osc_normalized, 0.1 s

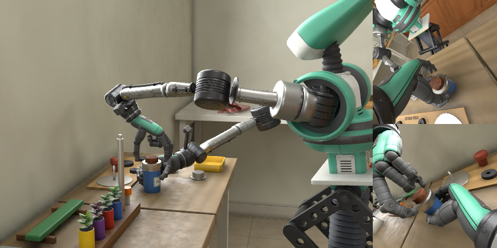R 538 297 908, -23 94 -25, 97 23 0, 50, tips 15 12 124, 21 76 126, 4 78 125, -12 77 122, -27 76 109. L 533 300 971, 0 -1 -100, 89 45 -1, 74, tips 15 -2 124, 24 -90 125, 6 -93 125, -10 -40 66, -21 -39 60. Base. Camera -210 1548 1364, 44 -88 -19, -89 -45 0

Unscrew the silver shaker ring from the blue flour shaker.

[0.000, 0.000, 0.000, 0.000, 0.000, 0.000, 0.33, 0.007, 0.051, -0.020, -0.003, -0.028, -0.007, 0.000, -0.018, -0.003, 0.000, -0.007, -0.003, 0.000, 0.000, 0.000, 0.001, -0.001, -0.024, 0.000, 0.000, 0.000, -0.48, 0.000, 0.028, -0.002, 0.002, -0.024, 0.000, 0.000, 0.000, 0.000, 0.007, 0.000, 0.006, 0.000, 0.000, 0.000, 0.000, 0.000, 0.000]
